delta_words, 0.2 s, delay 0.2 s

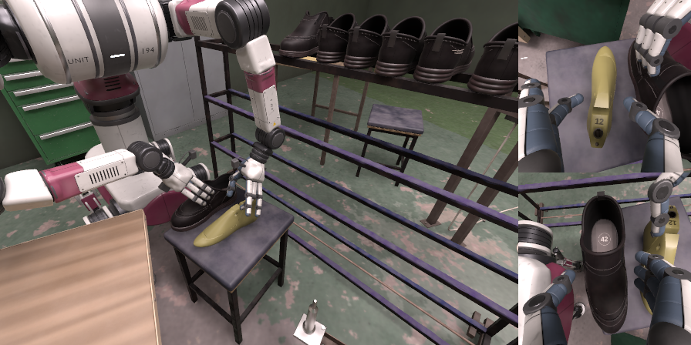R -218 543 655, 40 83 40, 70 1 -71, 89, tips 0 -54 145, 23 53 147, 0 52 147, -23 54 147. L -80 547 610, -47 80 -36, -60 0 80, 60, tips 0 38 145, 23 -93 137, 0 -40 147, -23 -91 139. Camera 1120, -1 59 81, 100 1 0

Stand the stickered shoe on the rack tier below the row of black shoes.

R left 26 up 65 near 42 tipaway 1 open 2t500499500i500501500m500501500r500499500 L left 1 up 27 away 39 tipnear 1 ccw 2 tipleft 1 open 19t500511500i500494495m500492500r500489491
